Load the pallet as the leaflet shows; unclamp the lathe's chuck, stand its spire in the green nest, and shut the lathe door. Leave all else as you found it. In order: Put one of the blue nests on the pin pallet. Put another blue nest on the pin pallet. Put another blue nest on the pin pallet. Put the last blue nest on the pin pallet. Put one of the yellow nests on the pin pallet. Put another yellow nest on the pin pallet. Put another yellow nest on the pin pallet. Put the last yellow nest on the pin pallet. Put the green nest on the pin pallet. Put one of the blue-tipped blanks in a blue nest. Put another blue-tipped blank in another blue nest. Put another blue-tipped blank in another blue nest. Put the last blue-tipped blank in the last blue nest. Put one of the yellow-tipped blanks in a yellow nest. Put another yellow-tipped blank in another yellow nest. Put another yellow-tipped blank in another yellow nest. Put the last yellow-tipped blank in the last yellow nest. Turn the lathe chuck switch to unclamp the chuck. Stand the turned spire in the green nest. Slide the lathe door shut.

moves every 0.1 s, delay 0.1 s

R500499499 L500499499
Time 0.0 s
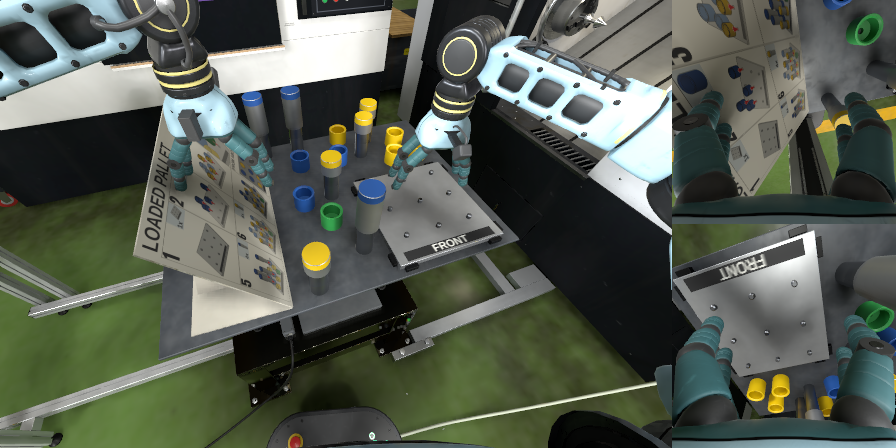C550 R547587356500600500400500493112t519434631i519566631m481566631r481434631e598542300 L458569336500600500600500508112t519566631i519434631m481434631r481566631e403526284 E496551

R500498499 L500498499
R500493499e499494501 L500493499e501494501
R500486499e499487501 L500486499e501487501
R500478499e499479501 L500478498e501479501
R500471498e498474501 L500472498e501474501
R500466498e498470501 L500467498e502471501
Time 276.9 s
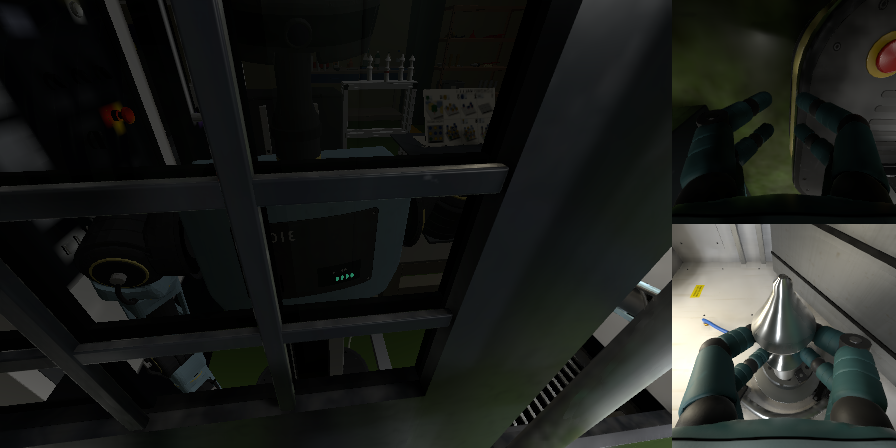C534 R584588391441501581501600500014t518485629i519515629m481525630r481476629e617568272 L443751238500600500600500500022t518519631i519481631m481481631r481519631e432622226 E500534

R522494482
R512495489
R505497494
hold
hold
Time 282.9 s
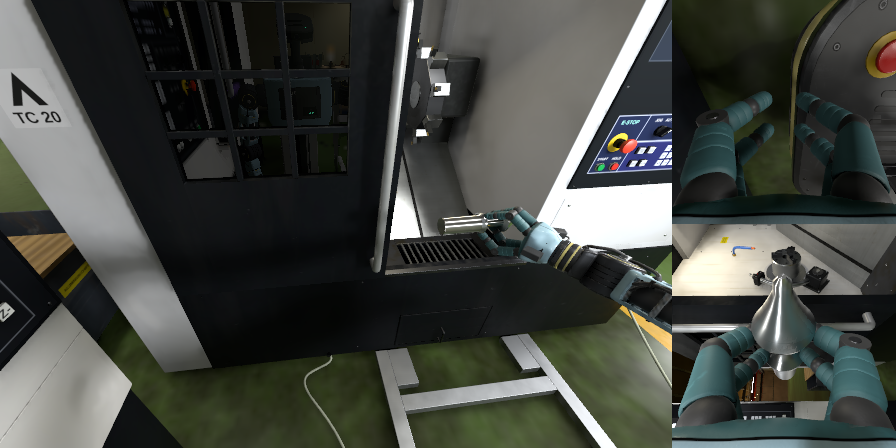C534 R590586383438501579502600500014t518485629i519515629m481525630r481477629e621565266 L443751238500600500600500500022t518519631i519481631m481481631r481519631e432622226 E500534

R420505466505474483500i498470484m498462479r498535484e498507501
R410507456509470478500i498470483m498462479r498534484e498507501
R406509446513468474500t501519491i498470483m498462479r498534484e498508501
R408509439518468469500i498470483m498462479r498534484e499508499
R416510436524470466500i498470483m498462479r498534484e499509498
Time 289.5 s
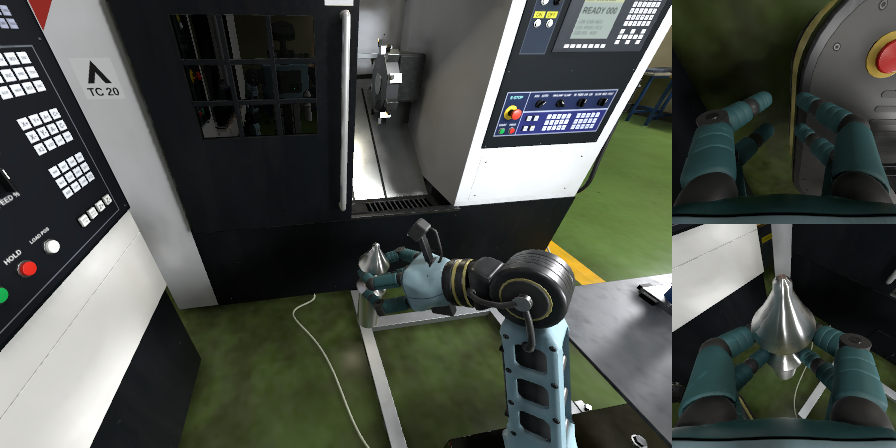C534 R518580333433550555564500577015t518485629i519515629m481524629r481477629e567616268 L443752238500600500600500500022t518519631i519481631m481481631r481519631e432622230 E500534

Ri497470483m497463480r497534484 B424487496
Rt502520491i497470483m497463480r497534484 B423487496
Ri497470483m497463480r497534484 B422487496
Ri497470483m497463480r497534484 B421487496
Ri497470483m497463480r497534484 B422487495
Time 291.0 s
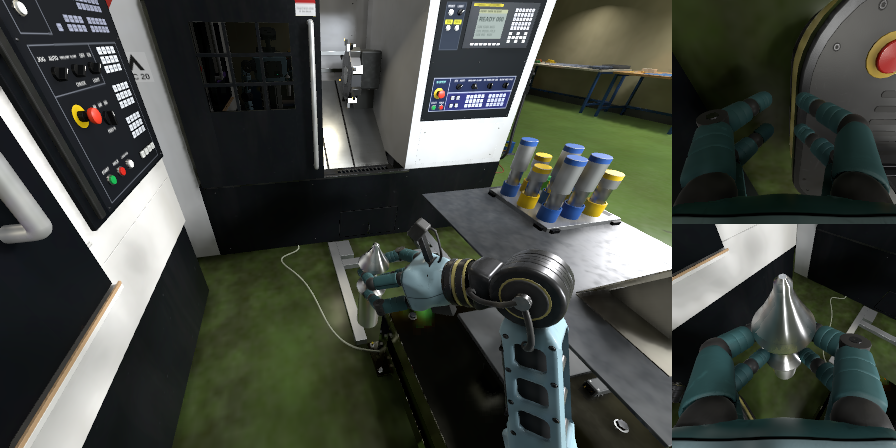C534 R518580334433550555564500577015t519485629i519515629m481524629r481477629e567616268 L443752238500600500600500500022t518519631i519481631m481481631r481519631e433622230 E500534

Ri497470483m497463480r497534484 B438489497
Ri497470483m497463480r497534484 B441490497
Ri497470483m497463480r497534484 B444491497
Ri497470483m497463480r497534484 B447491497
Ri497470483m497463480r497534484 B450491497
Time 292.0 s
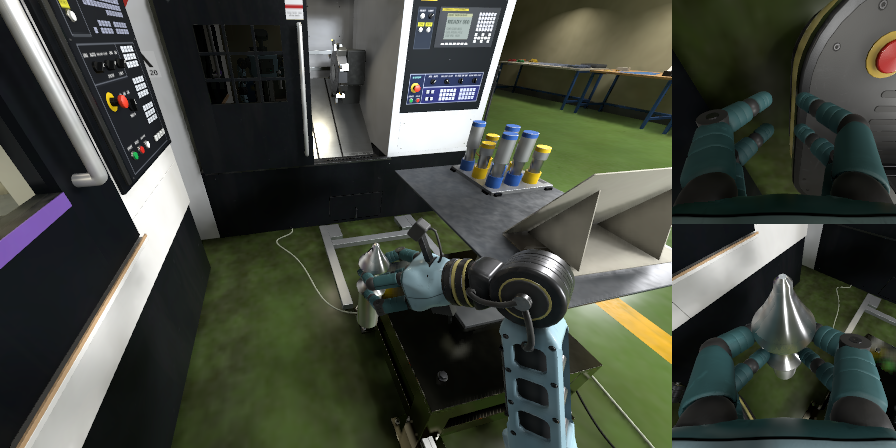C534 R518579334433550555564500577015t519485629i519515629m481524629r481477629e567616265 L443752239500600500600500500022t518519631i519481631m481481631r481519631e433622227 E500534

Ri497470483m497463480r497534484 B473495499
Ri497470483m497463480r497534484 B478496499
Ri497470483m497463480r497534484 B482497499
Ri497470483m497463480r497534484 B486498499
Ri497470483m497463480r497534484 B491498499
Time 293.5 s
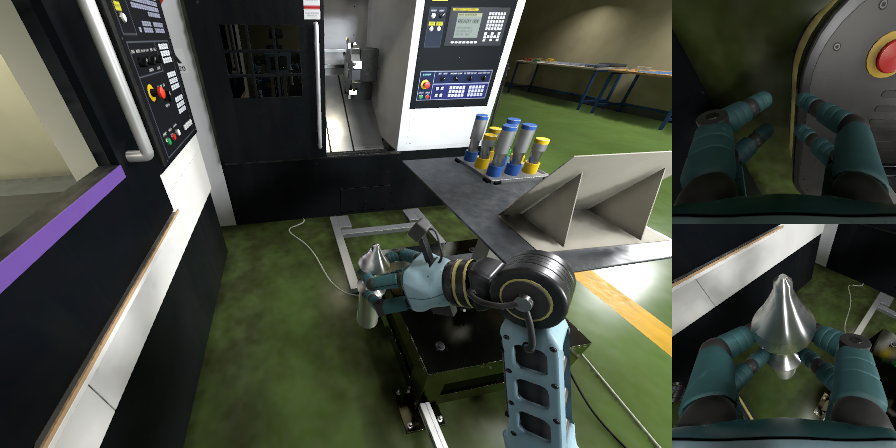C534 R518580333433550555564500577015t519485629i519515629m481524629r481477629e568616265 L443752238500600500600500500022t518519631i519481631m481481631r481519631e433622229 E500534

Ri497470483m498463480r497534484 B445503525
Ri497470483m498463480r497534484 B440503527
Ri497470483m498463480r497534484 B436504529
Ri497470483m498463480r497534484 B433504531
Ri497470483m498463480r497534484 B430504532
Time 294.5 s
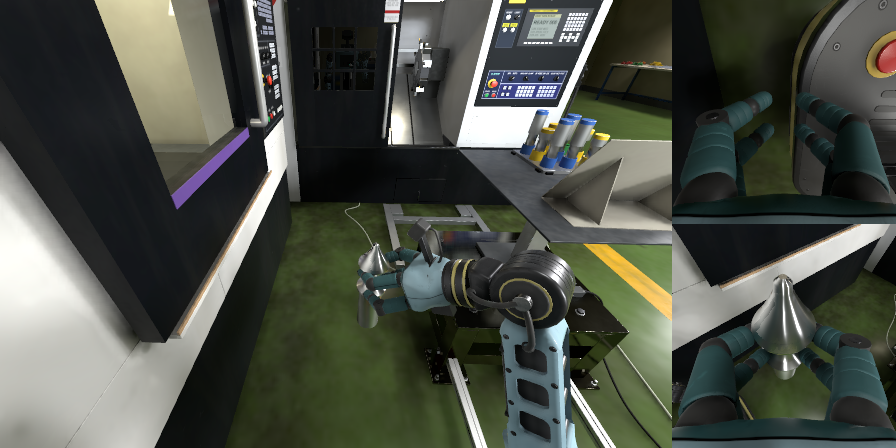C534 R518579334433550555564500577015t519485629i519515629m481524629r481477629e568616267 L443752238500600500600500500022t518519631i519481631m481481631r481519631e434622232 E500534

Ri498470483m498463481r497534484 B424504534
Ri498470483m498463481r497534484 B425504534
Ri498470483m498463481r498534484 B427503534
Ri498470483m498463481r498534484 B429503532
Ri498470483m498463481r498534484 B432504531
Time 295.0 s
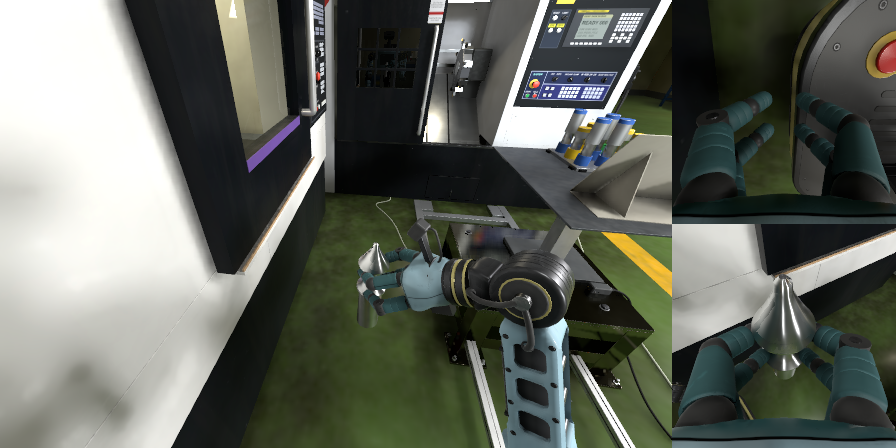C534 R518580334434550555564500577015t519485629i519515629m481524629r481477629e568616264 L443752239500600500600500500022t518519631i519481631m481481631r481519631e433622227 E500534

Ri498470483m498463481r498534484 B436504529
Ri498470483m498463481r498534484 B440503528
Ri498470483m498463481r498534484 B444503525
Ri498470483m498463481r498534484 B449503523
Ri498470483m498463481r498534484 B454503521
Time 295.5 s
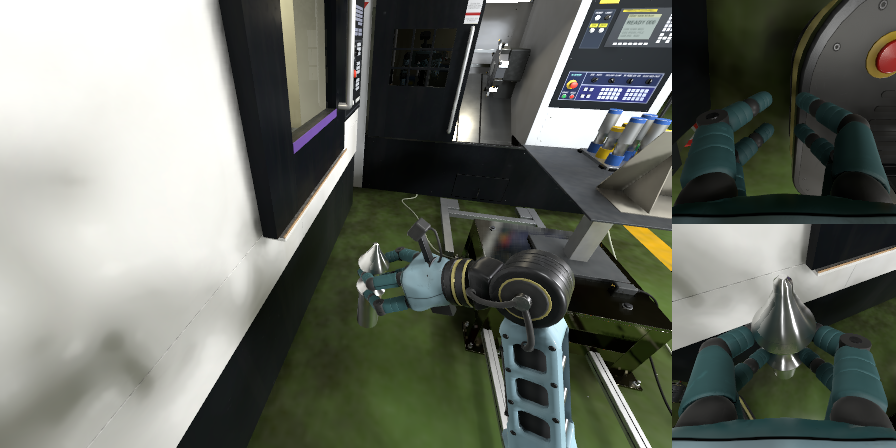C534 R518579334433550555564500577015t519485629i519515629m481524629r481477629e568616267 L443752239500600500600500500022t518519631i519481631m481481631r481519631e433622230 E500534

Ri498470483m498463481r498534484 B460502519
Ri498470483m498463481r498534484 B466502516
Ri498469483m498463481r498534484 B472502512
Ri498469483m498463481r498534484 B478502509
Ri498470483m498463481r498534484 B485501507
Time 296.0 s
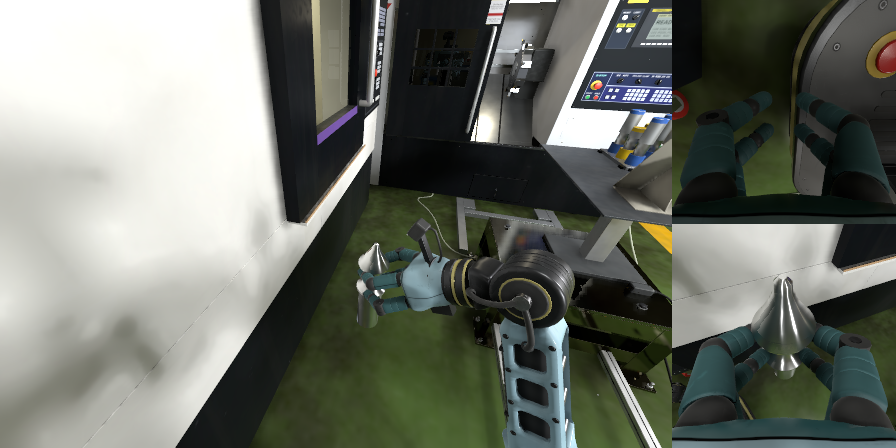C534 R518579334433550555564500577015t519485629i519515629m481524629r481477629e567616265 L443752239500600500600500500022t518519631i519481631m481481631r481519631e433622227 E500534

Ri498470483m498463481r498534484 B492501504
Ri498470483m498463481r498534484 B495500502
Ri498469483m498463481r498534484 B490497505
Ri498469483m498463481r498534484 B480493511
Ri498469483m498463481r498534484 B468489517
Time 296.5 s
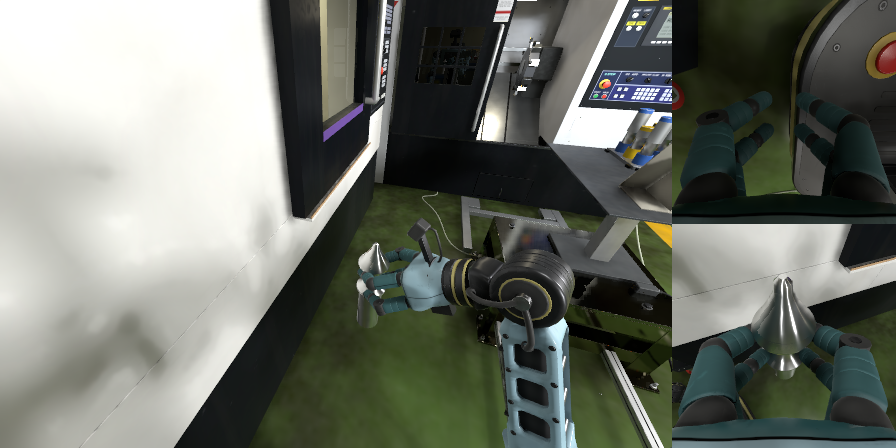C534 R518580333434551555564500577015t519485629i519515629m481524629r481477629e568616263 L444752237500600500600500500022t518519631i519481631m481481631r481519631e433622227 E500534

Ri498470483m498463481r498534484 B458485522
Ri498470483m498463481r498534484 B450482527
Ri498469483m498463481r498534484 B443480530
Ri498469483m498463481r498534484 B438479532
Ri498469483m498463481r498534484 B435478534
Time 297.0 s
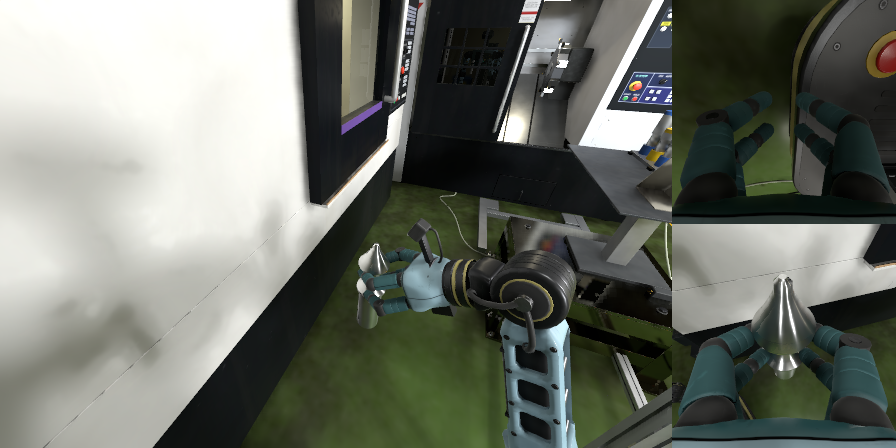C534 R518579333434550555564500577015t519485629i519515629m481524629r481477629e568616264 L443752238500600500600500500022t518519631i519481631m481481631r481519631e433622226 E500534

Ri498469483m498463481r498534484 B435477535
Ri498470483m498463481r498534484 B436477534
Ri498470483m498463481r498534484 B440478532
Ri498469483m498463481r498534484 B445481529
Ri498469483m498463481r498534484 B452484526
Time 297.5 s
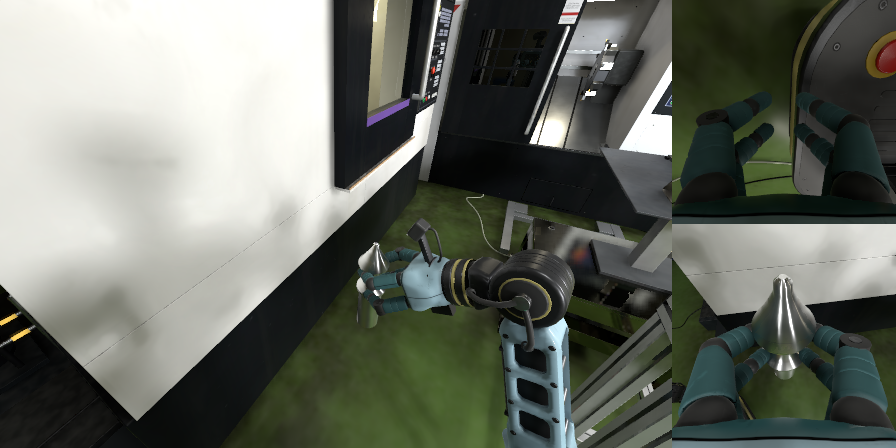C534 R518579334433550555564500577015t519485629i519515629m481524629r481477629e567616267 L443752239500600500600500500022t518519631i519481631m481481631r481519631e432622231 E500534

Ri498469483m498463481r498534484 B460487521
Ri498469483m498463481r498534484 B471490516
Ri498469483m498463481r498534484 B482494510
Ri498470483m498463481r498534484 B492497504
Ri498470483m498463481r498534484 B497498501
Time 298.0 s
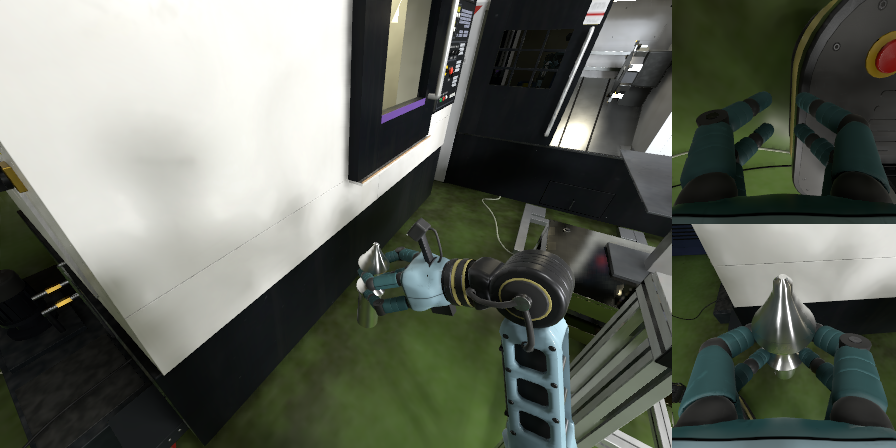C534 R518579334433550555564500577015t519485629i519515629m481524629r481477629e567616266 L443752239500600500600500500022t518519631i519481631m481481631r481519631e433622228 E500534

Ri498469483m498463481r498534484 B496496502
Ri498469483m498463481r498534484 B492494504
Ri498469483m498463481r498534484 B487491505
Ri498469483m498463481r498534484 B484488507
Ri498469483m498463481r498534484 B480485509
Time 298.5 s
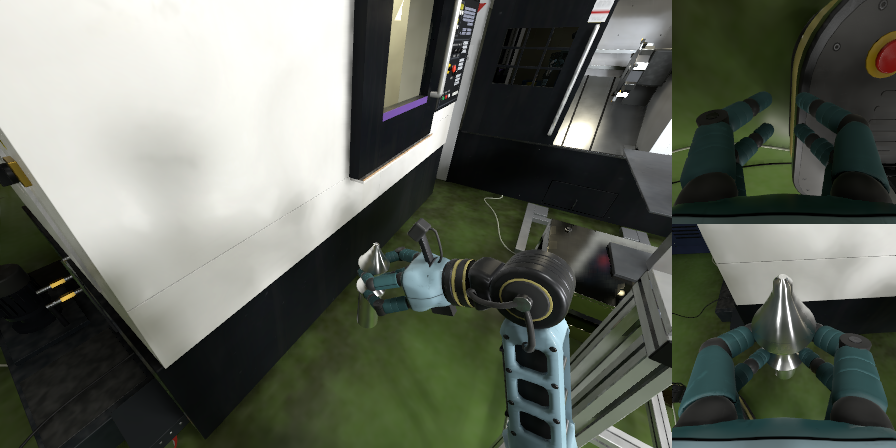C534 R518579333434550555564500577015t519485629i519515629m481524629r481477629e567616265 L443752238500600500600500500022t518519631i519481631m481481631r481519631e433622227 E500534

Ri498469483m498463481r498534484 B477483510
Ri498469483m498463481r498534484 B474481512
Ri498469483m498463481r498534484 B471478513
Ri498469483m498463481r498534484 B467476515
Ri498469483m498463481r498534484 B464474516
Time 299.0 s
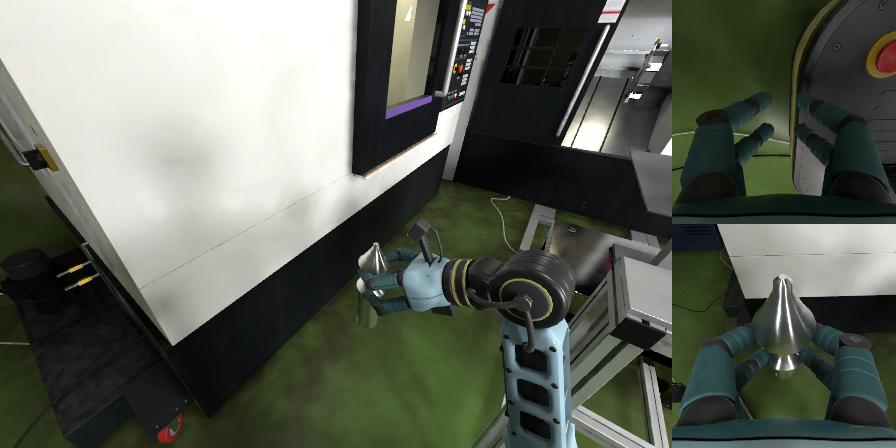C534 R518580333434550555564500577015t519485629i519515629m481524629r481477629e568616264 L443752238500600500600500500022t518519631i519481631m481481631r481519631e433622226 E500534

Ri498469483m498463481r498534484 B462471517
Ri498469483m498463481r498534485 B459469518
Ri498469483m498463481r498534485 B456467520
Ri498469483m498463481r498534484 B454465521
Ri498469483m498463481r498534484 B451463522
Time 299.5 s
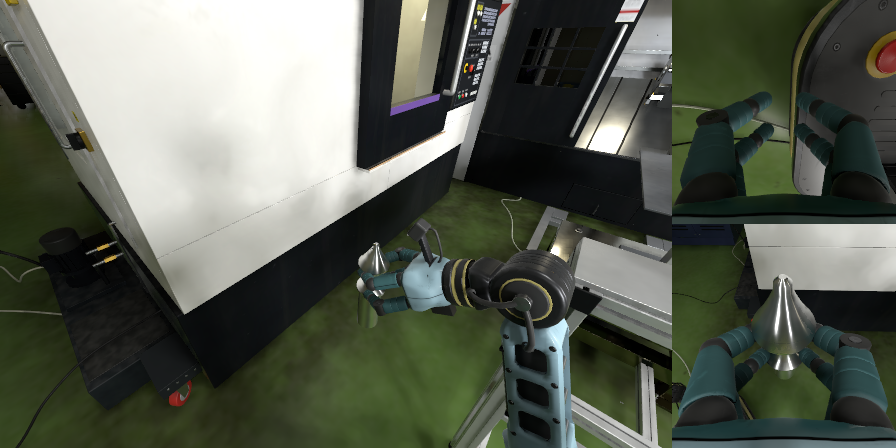C534 R518580333433550555564500577015t519485629i519515629m481524629r481477629e567616264 L443752238500600500600500500022t518519631i519481631m481481631r481519631e433622226 E500534

Ri498469483m498463481r498534485 B449461523
Ri498469483m498463481r498534485 B447460524
Ri498469483m498463481r498534485 B445458525
Ri498469483m498463481r498534485 B443457526
Ri498469483m498463481r498534485 B442456526
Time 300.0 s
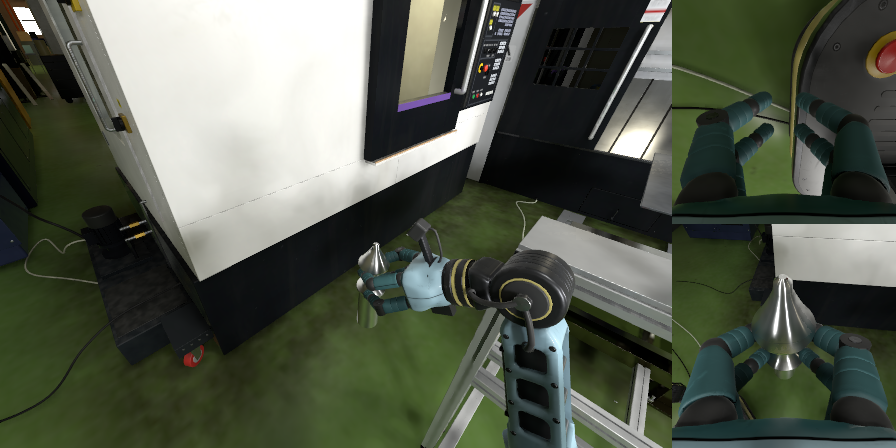C534 R518580333434550555564500577015t519485629i519515629m481524629r481477629e568616264 L443752238500600500600500500022t518519631i519481631m481481631r481519631e433622227 E500534

Ri498469483m498463481r498534485 B441455527
Ri498469483m498463481r498534485 B440454527
Ri498469483m498463481r498534485 B439453528
Ri498469483m498463481r498534485 B438452528
Ri498469483m498463481r498534485 B437452529
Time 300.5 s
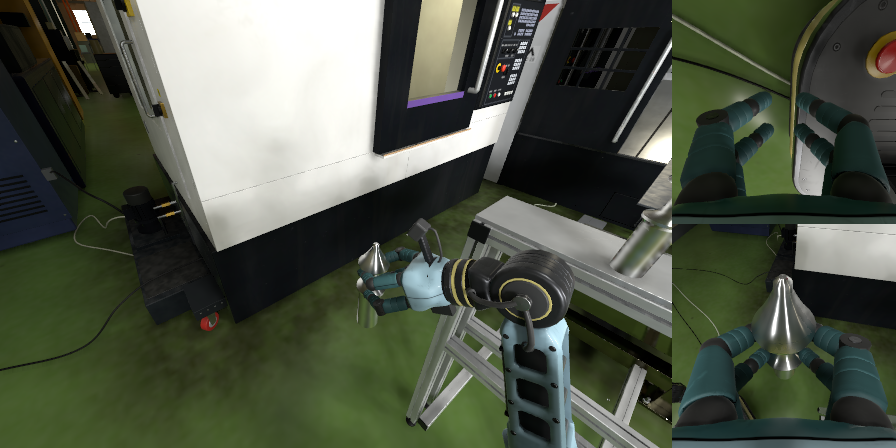C534 R518580334434550555564500577015t519485629i519515629m481524629r481477629e566616267 L443752238500600500600500500022t518519631i519481631m481481631r481519631e431622231 E500534

Ri498469483m498463481r498534485 B437452529
Ri498469483m498463481r498534485 B437452529
Ri498469483m498463481r498534485 B437452528
Ri498469483m498463481r498534485 B437452528
Ri498469483m498463481r498534485 B438452528
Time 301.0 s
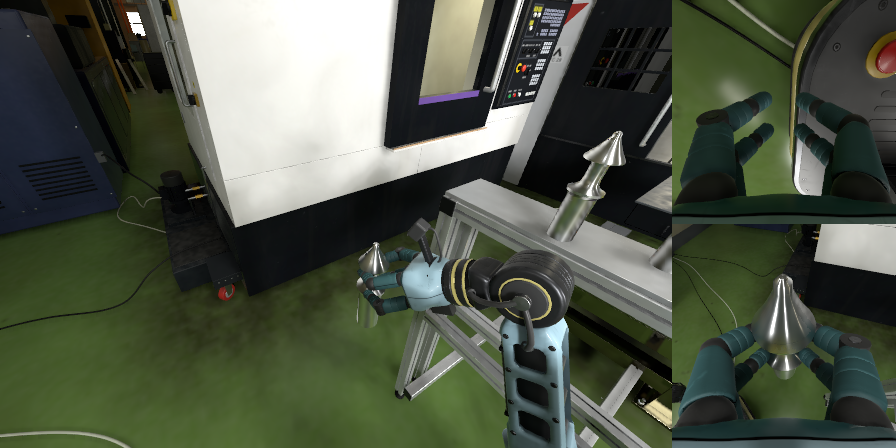C534 R518580334434550555564500577015t519485629i519515629m481524629r481477629e566616267 L443752238500600500600500500022t518519631i519481631m481481631r481519631e431622231 E500534

Ri498469483m498463481r498534485 B438452528
Ri498469483m498463481r498534485 B439453528
Ri498469483m498463481r498534485 B440454527
Ri498469483m498463481r498534485 B442456527
Ri498469483m498463481r498534485 B443457526
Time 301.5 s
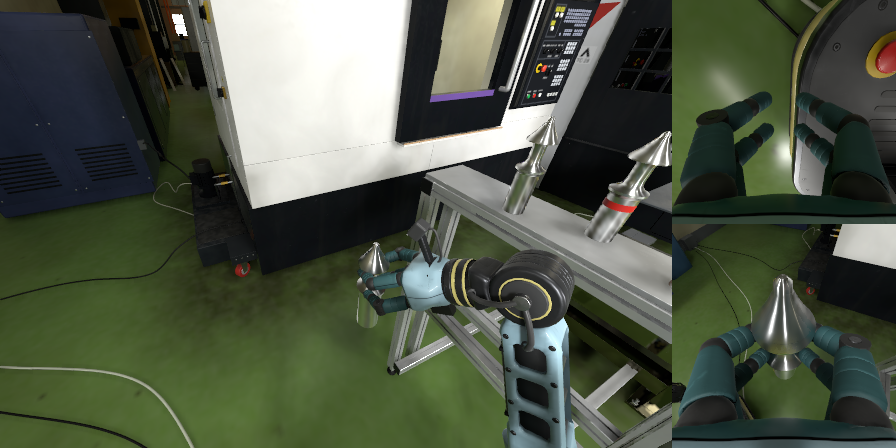C534 R518579334433550555564500577015t519485629i519515629m481524629r481477629e566616267 L443752239500600500600500500022t518519631i519481631m481481631r481519631e431622231 E500534

Ri498469483m498463481r498534485 B444458525
Ri498469483m498463481r498534485 B446459524
Ri498469483m498463481r498534485 B448460524
Ri498469483m498463481r498534485 B450462523
Ri498469482m498463481r498534484 B452464521
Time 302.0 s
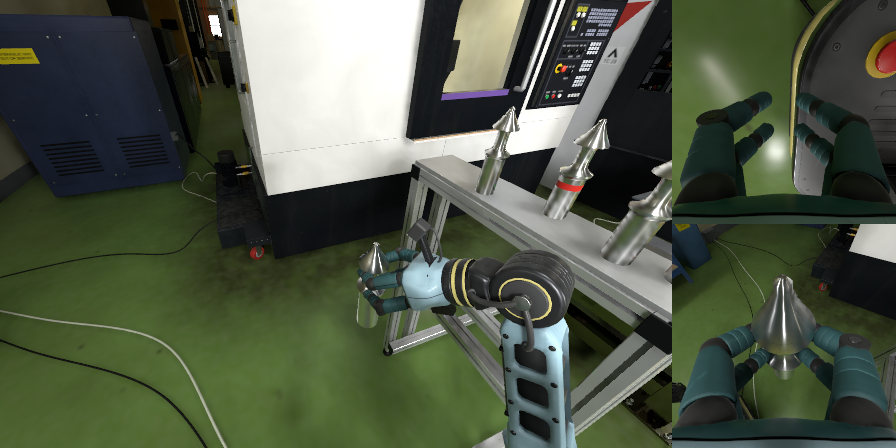C534 R518579334433550555564500577015t519485629i519515629m481524629r481477629e566616267 L443752239500600500600500500022t518519631i519481631m481481631r481519631e431622230 E500534

Ri498469482m498463481r498534484 B455466520
Ri498469483m498463481r498534485 B458468519
Ri498469483m498463481r498534485 B460470518
Ri498469483m498463481r498534485 B463472517
Ri498469482m498463481r498534484 B466474516
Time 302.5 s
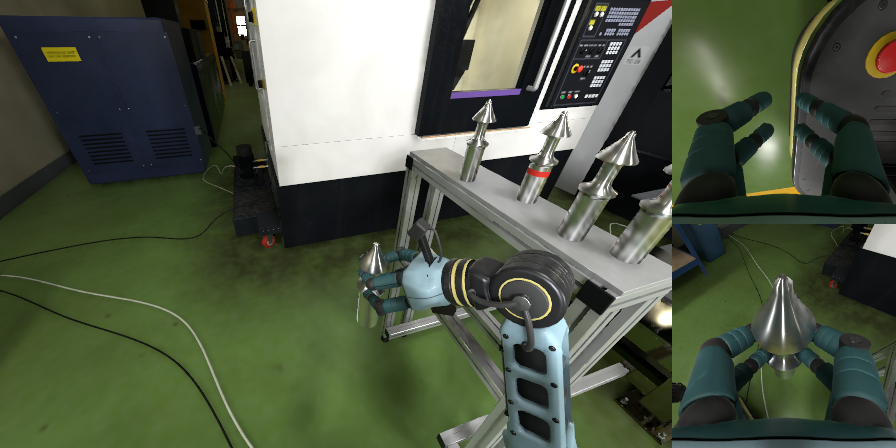C534 R518580334433550555564500577015t519485629i519515629m481524629r481477629e566616266 L443752239500600500600500500022t518519631i519481631m481481631r481519631e432622229 E500534

Ri498469482m498463481r498534484 B469477514
Ri498469483m498463481r498534485 B472480512
Ri498469483m498463481r498534485 B476482511
Ri498469483m498463481r498534485 B479484510
Ri498469482m498463481r498534484 B482487508
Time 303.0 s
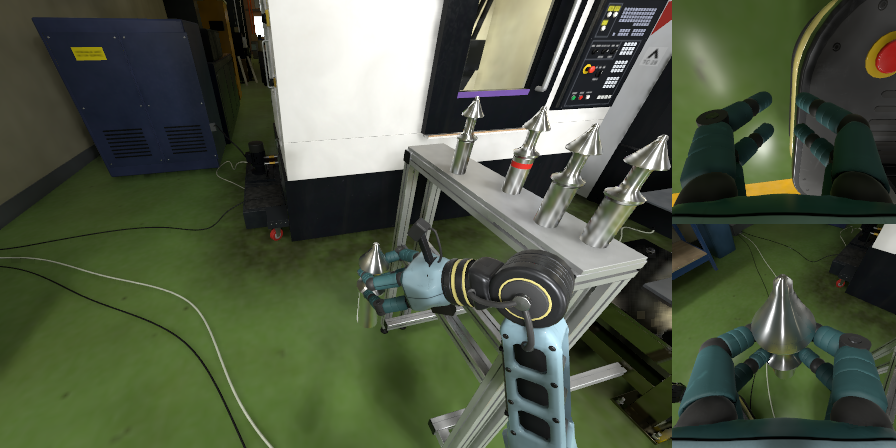C534 R518579334433550555564500577015t519485629i519515629m481524629r481477629e567616266 L443752239500600500600500500022t518519631i519481631m481481631r481519631e432622229 E500534

Ri498469482m498463481r498534484 B485490506
Ri498469483m498463481r498534485 B489492505
Ri498469483m498463481r498534485 B493494503
Ri498469483m498463481r498534485
Ri498469482m498463481r498534484 B498497500
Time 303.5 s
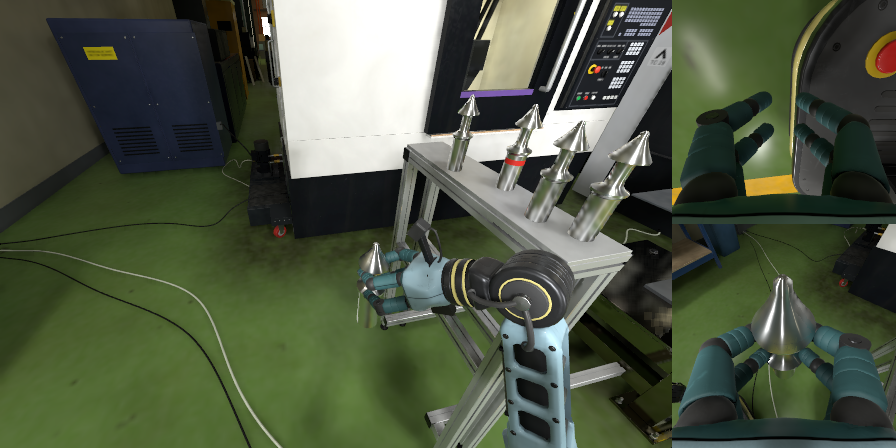C534 R518579334433550555564500577015t519485629i519515629m481524629r481477629e567616265 L443752239500600500600500500022t518519631i519481631m481481631r481519631e433622227 E500534

Ri498469482m498463481r498534484 B496492500
Ri498469483m498463482r498534485 B493484499
Ri498469483m498463482r498534485 B490476497
Ri498469483m498463481r498534485 B486469497
Ri498469483m498463481r498534485 B483462496
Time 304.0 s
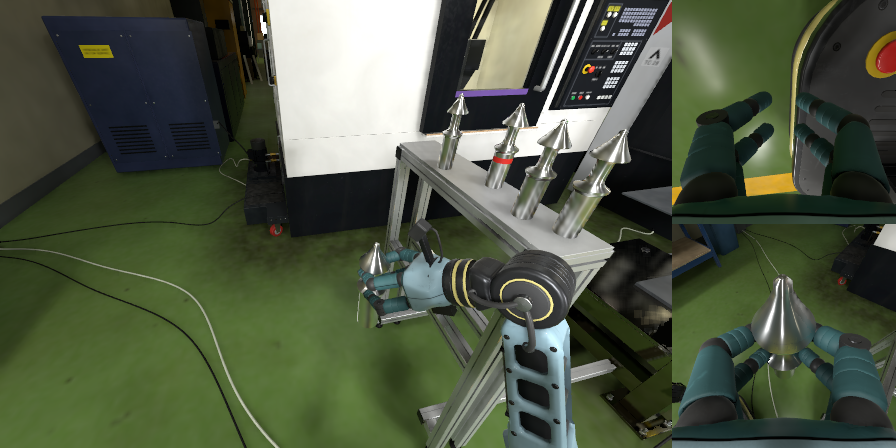C534 R518579333434550555564500577015t519485629i519515629m481524629r481477629e566616265 L444752238500600500600500500022t518519631i519481631m481481631r481519631e432622227 E500534

Ri498469483m498463482r498534485 B480456496
Ri498469483m498463482r498534485 B477450495
Ri498469483m498463482r498534485 B475445495
Ri498469483m498463482r498534485 B473440494
Ri498469483m498463482r498534485 B471437494
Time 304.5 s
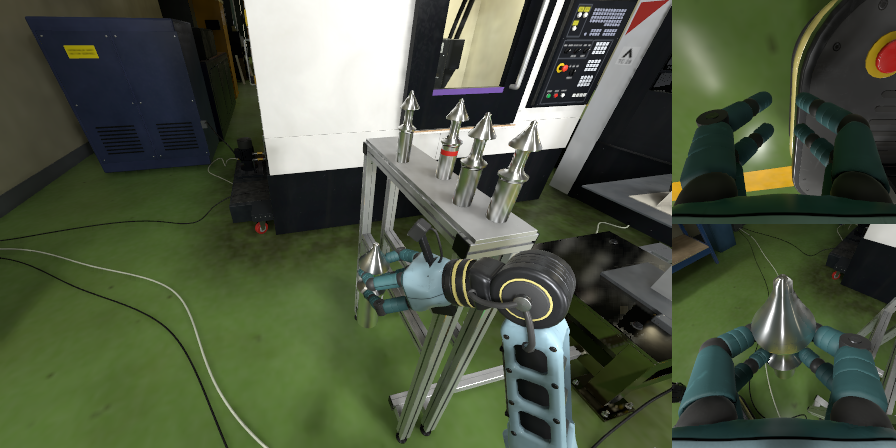C534 R518579333434550555564500577015t519485629i519515629m481524629r481477629e565616266 L444752238500600500600500500022t518519631i519481631m481481631r481519631e430622228 E500534

Ri498469483m498463482r498534485 B470435494
Ri498469483m498463482r498534485 B470433494
Ri498469483m498463482r498534485 B470432493
R501499499i498469483m498463482r498534485 B469432493
Ri498469483m498463482r498534485 B470434494
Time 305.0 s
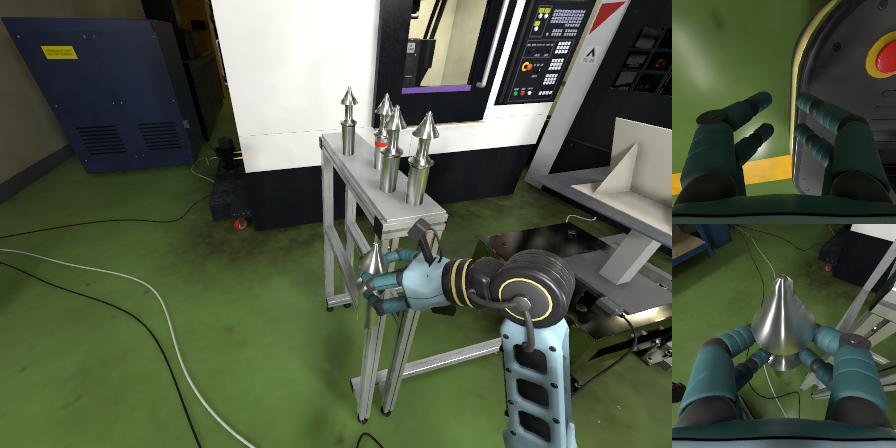C534 R518580334433550555564500577015t519485629i519515629m481524629r481477629e564616266 L443752238500600500600500500022t518519631i519481631m481481631r481519631e430622228 E500534

Ri498469483m498463482r498534485 B471436494
Ri498469483m498463482r498534485 B472439494
Ri498469483m498463482r498534485 B474443494
Ri498469483m498463482r498534485 B476447495
Ri498469483m498463482r498534485 B478452496
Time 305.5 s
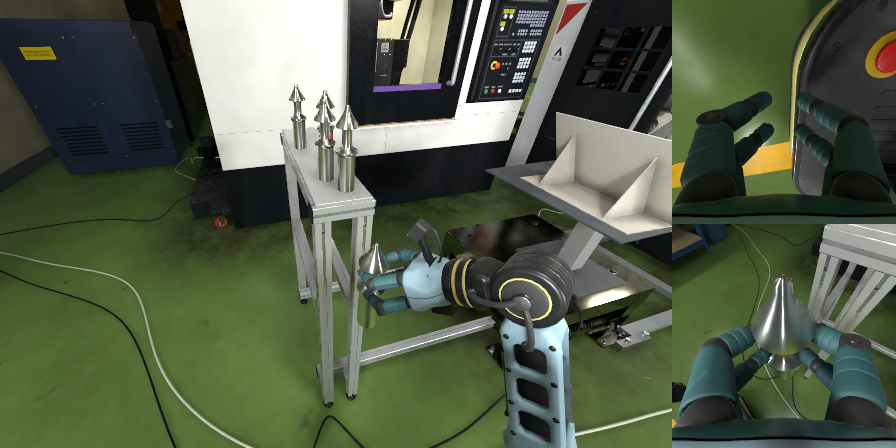C534 R518580334433550555564500577015t519485629i519515629m481524629r481477629e564616266 L443752239500600500600500500022t518519631i519481631m481481631r481519631e430622228 E500534

Ri498469483m498463482r498534485 B481458496
Ri498469483m498463482r498534485 B485465497
Ri498469483m498463482r498534485 B488473497
Ri498469483m498463482r498534485 B491480498
Ri498469483m498463482r498534485 B494488499
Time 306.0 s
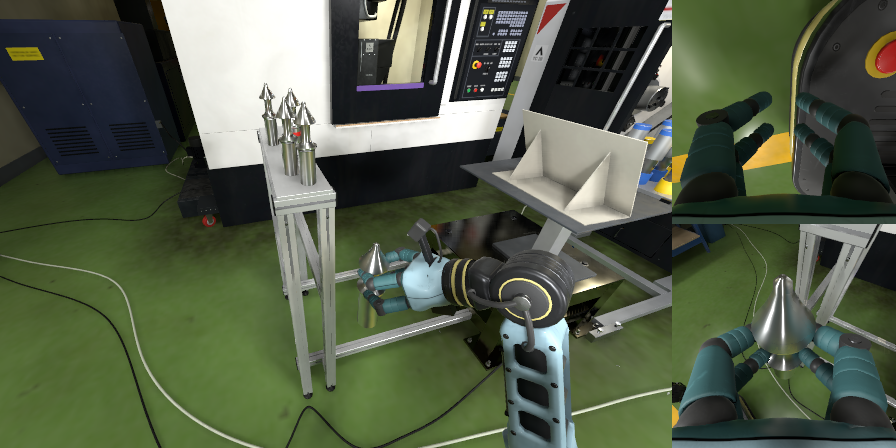C534 R518580334433550555564500577015t519485629i519515629m481524629r481477629e567616265 L443752239499600500600501500022t518519631i519481631m481481631r481519631e432622227 E500534

Ri498469483m498463482r498534485
Ri498469483m498463482r498534485
Ri498469483m498463482r498534485
Ri498469483m498463482r498534485
Ri498469483m498463482r498534485
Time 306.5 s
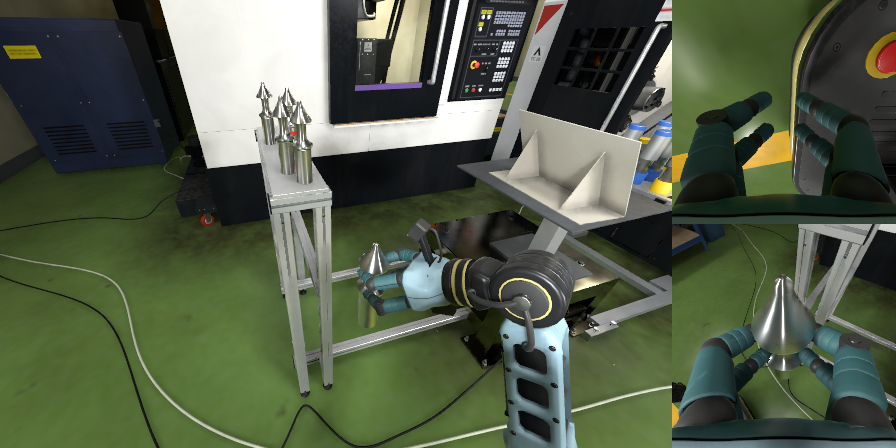C534 R518580334434550555564500577015t519485629i519515629m481524629r481477629e568616264 L443752238500600500600500500022t518519631i519481631m481481631r481519631e433622227 E500534

Ri498469483m498463482r498534485
Ri498469483m498463482r498534485
Ri498469483m498463482r498534485
Ri498469483m498463482r498534485
Ri498469483m498464482r498534485
Ri498469483m498464482r498534485
Ri498469483m498463482r498534485
Ri498469483m498463482r498534485
Ri498469483m498464482r498534485
Rt500521490i498469483m498464482r498534485 B501498500
Ri498469483m498464482r498534485 B502495500
Ri498469483m498463482r498534485 B502491500
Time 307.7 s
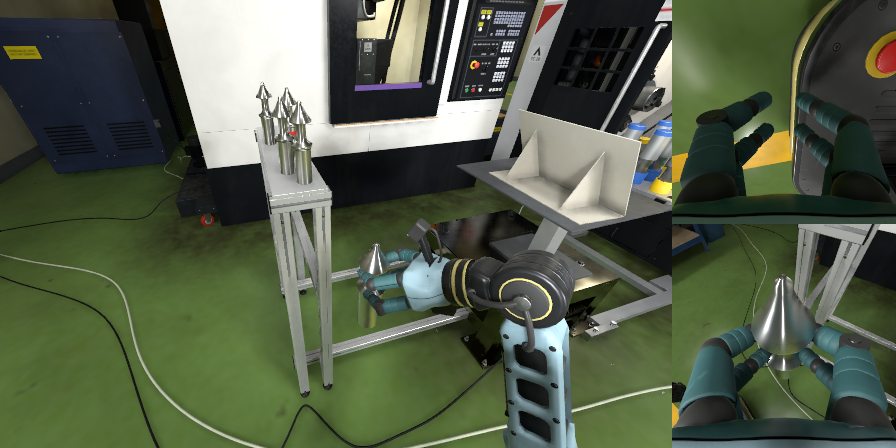C534 R518580334434550555564500577014t518485629i519515629m481524629r481477629e568616264 L443752239500600500600500500022t518519631i519481631m481481631r481519631e433622227 E500534

Ri498469483m498463482r498534485 B503488500
Ri498469483m498463482r498534485 B505485500
Ri498469483m498463482r498534485 B506481500
Ri498469483m498464482r498534485 B507478500
Ri498469483m498464482r498534485 B508474501
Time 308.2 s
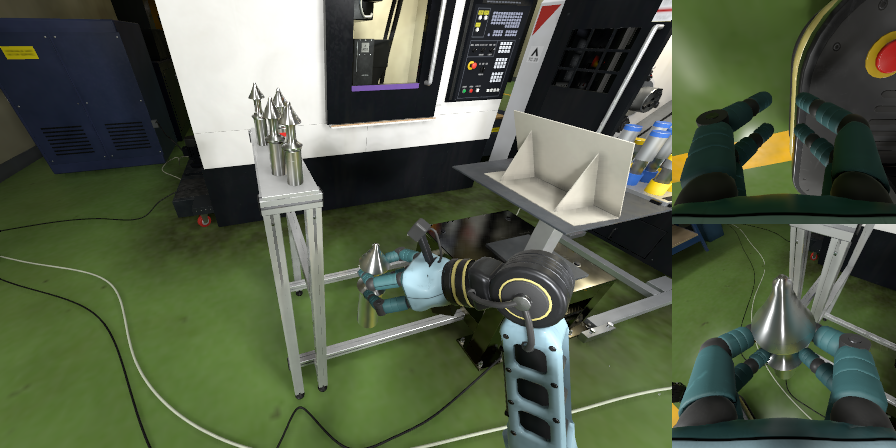C534 R518580334434550555564500577014t518485629i519515629m481524629r481477629e569616265 L443752239500600500600500500022t518519631i519481631m481481631r481519631e434622227 E500534

Ri498469483m498463482r498534485 B509471501
Ri498469483m498463482r498534485 B510468500
Ri498469483m498464482r498534485 B511465500
Ri498469482m498464481r498534484 B512462500
Ri498469483m498464482r498534485 B513459501
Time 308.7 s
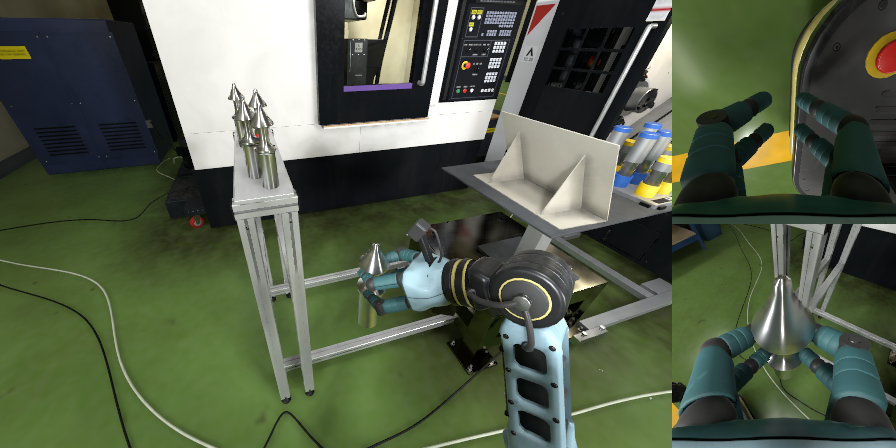C534 R518580334434550555564500577014t518485629i519515629m481524629r481477629e568616264 L443752239500600500600500500022t518519631i519481631m481481631r481519631e433622227 E500534

Ri498469483m498464482r498534485 B514456500
Ri498469483m498464482r498534485 B515453500
Ri498469483m498464482r498534485 B515450500
Ri498469483m498464482r498534485 B516447501
Ri498469483m498464482r498534485 B517445501
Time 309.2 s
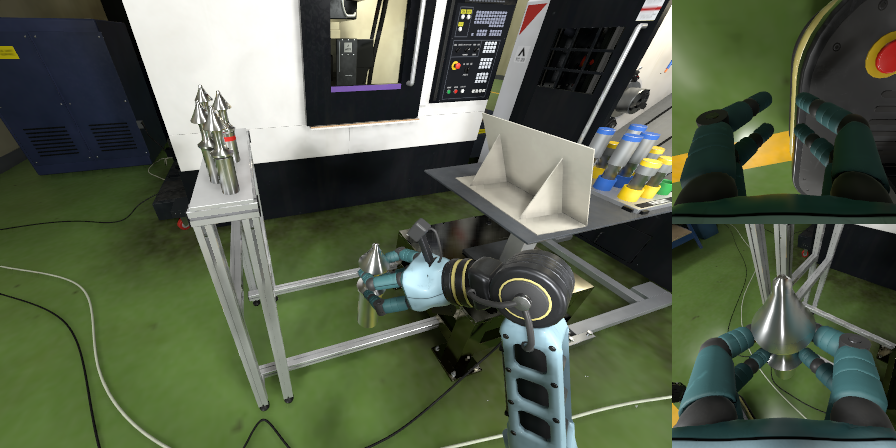C534 R518580334434550555564500577014t518485629i519515629m481524629r481477629e570616265 L443752239500600500600500500022t518519631i519481631m481481631r481519631e436622228 E500534

Rt502521490i498469483m498464482r498534485 B518443501
Ri498469482m498464481r498534484 B519441501
Ri498469482m498464481r498534484 B519438501
Ri498469483m498464482r498534485 B520436500
Ri498469483m498464482r498534485 B520434500
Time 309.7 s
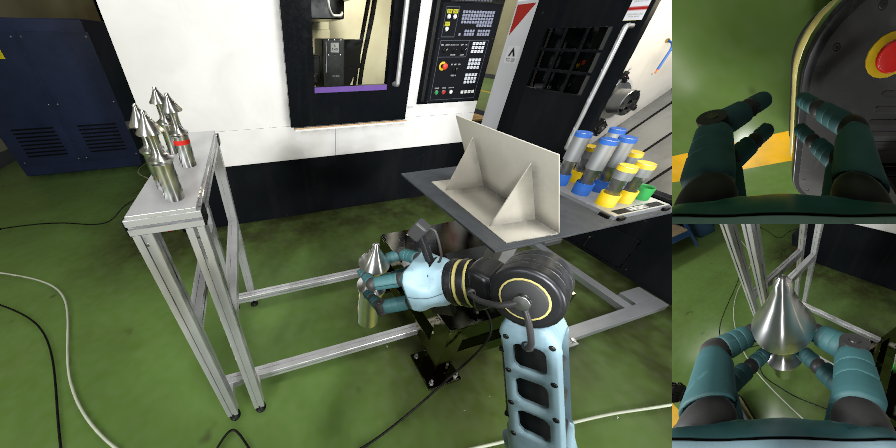C534 R518580334434550555564500577014t519485629i519515629m481524629r481477629e568616264 L443752238500600500600500500022t518519631i519481631m481481631r481519631e433622227 E500534

Ri498469482m498464482r498534485 B521433500
Ri498469482m498464482r498534485 B521431501
Ri498469482m498464482r498534485 B522430501
Ri498469482m498464482r498534485 B523428501
Ri498469482m498464482r498534485 B523427501
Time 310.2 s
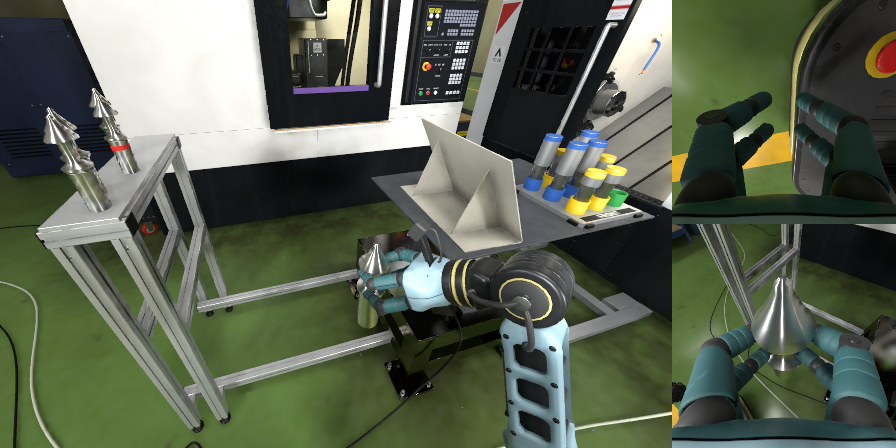C534 R518580334434550555564500577014t519485629i519515629m481524629r481477629e568616264 L443752238500600500600500500022t518519631i519481631m481481631r481519631e433622227 E500534

Ri498469482m498464482r498534485 B523426501
Ri498469482m498464482r498534485 B523425501
Ri498469482m498464482r498534485 B523425500
Ri498469482m498464482r498534485 B524424500
Ri498469482m498464482r498534485 B524424501
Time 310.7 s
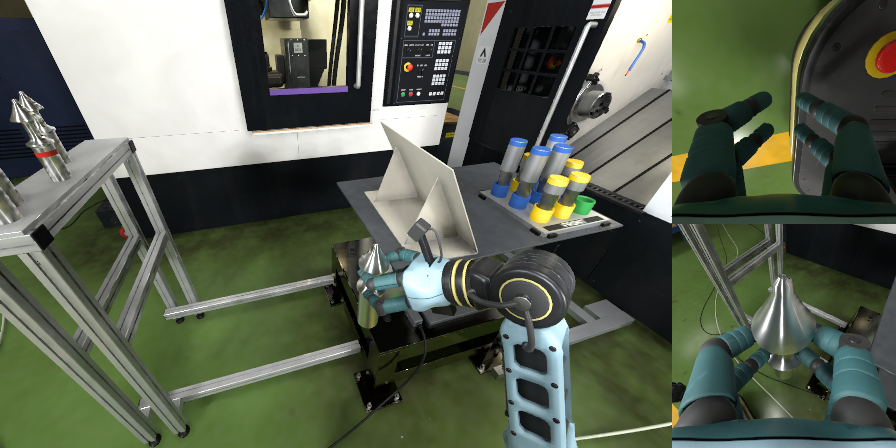C534 R518580334433550555564500577014t519485629i519515629m481524629r481477629e567616264 L443752238500600500600500500022t518519631i519481631m481481631r481519631e433622227 E500534

Ri498469482m498464482r498534485 B524423501
Ri498469482m498464482r498534485 B524423501
Ri498469482m498464482r498534485 B524423501
Ri498469482m498464482r498534485 B524424501
Ri498469482m498464482r498534485 B524424500
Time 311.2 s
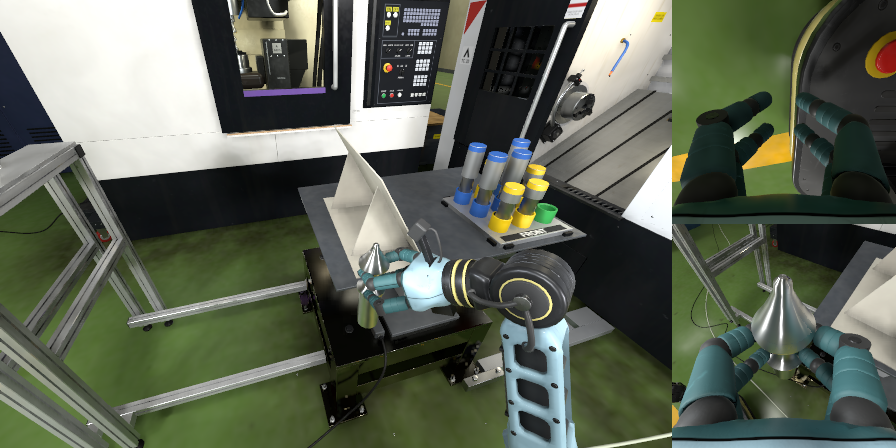C534 R518580334433550555564500577014t519485629i519515629m481524629r481477629e571616266 L443752239500600500600500500022t518519631i519481631m481481631r481519631e437622228 E500534

Ri498469482m498464482r498534485 B523424500
Ri498469482m498464482r498534485 B523425501
Ri498469482m498464482r498534485 B523426501
Ri498469482m498464482r498534485 B523427501
Ri498469482m498464482r498534485 B522428501
